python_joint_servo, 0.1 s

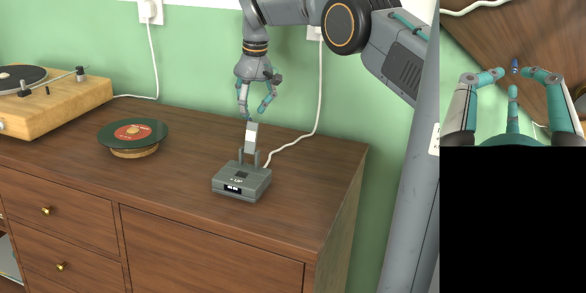R joints -56 65 37 -25 86 -89, 461 587 75, 6 8 -99, -50 86 4, 34, tips 0 -25 146, 21 12 146, -22 12 147. Torso joints 416. Camera -485 173 512, 78 42 -47, 46 -89 -2
arm.servo_j([-0.971, 1.128, 0.650, -0.434, 1.496, -1.562])
arm.gripper.move(0.034)
arm.move_thumb(0.000, -0.025, 0.146)
arm.move_index(0.021, 0.012, 0.146)
arm.move_middle(-0.022, 0.012, 0.147)
torso.move(0.416)

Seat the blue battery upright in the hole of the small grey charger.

arm.servo_j([-0.974, 1.138, 0.705, -0.402, 1.413, -1.528])
arm.move_index(0.022, 0.012, 0.146)
arm.move_middle(-0.022, 0.012, 0.146)
